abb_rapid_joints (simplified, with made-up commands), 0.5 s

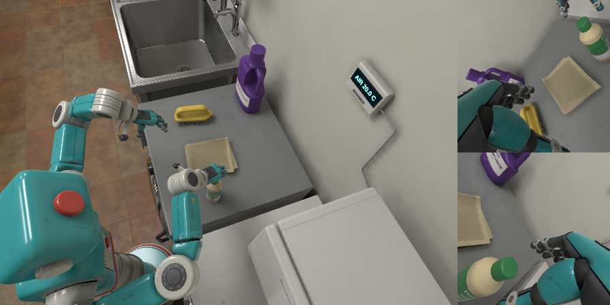R joints 104 2 -88 81 58 -70 65, 414 106 199, 16 7 -99, 92 35 17, 61, tips 10 -5 82, 14 64 84, 3 67 83, -8 67 81, -19 67 69. L joints 53 85 -5 124 90 -98 35, 279 268 265, 0 0 -100, -100 0 0, 63, tips 10 8 81, 14 -69 82, 3 -70 83, -8 -70 80, -19 -69 68. Torso joints 368. Camera 301 -180 906, 23 43 -87, 94 -34 8
T_ROB_R: MoveAbsJ [103.8,2.5,-88.2,80.7,57.5,-69.7,64.6], v10, fine, tool0;
T_ROB_R: g_MoveTo 61.0;
T_ROB_R: Set_thumb [9.9,-5.3,81.9];
T_ROB_R: Set_index [13.8,64.3,83.6];
T_ROB_R: Set_middle [2.6,66.8,82.6];
T_ROB_R: Set_ring [-8.4,67.3,80.6];
T_ROB_R: Set_little [-18.9,66.5,68.8];
T_ROB_L: MoveAbsJ [52.9,85.3,-4.9,124.1,89.8,-98.0,34.8], v10, fine, tool0;
T_ROB_L: g_MoveTo 63.4;
T_ROB_L: Set_thumb [9.9,7.6,81.3];
T_ROB_L: Set_index [13.9,-69.4,82.1];
T_ROB_L: Set_middle [2.6,-69.8,82.7];
T_ROB_L: Set_ring [-8.3,-70.2,80.2];
T_ROB_L: Set_little [-18.6,-68.7,67.6];
Set_torso [368.5];

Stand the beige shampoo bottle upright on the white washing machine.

T_ROB_R: MoveAbsJ [98.1,1.5,-91.4,79.1,51.7,-65.7,66.7], v100, fine, tool0;
T_ROB_R: g_MoveTo 46.6;
T_ROB_R: Set_thumb [10.0,4.2,82.2];
T_ROB_R: Set_index [13.8,63.3,82.6];
T_ROB_R: Set_middle [2.6,58.2,82.6];
T_ROB_R: Set_ring [-8.4,60.3,80.6];
T_ROB_R: Set_little [-18.2,59.7,72.2];
